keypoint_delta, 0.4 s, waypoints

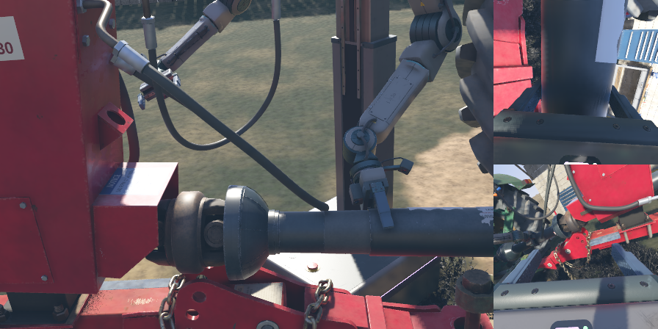R -310 503 1617, 14 7 -99, -92 38 -11, 110. L 219 622 959, 9 56 -82, -3 -82 -57, 95. Camera 1315, -4 42 91, 100 9 0

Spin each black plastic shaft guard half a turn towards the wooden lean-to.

R500500500501500500501499500 L498469470500595537506527584
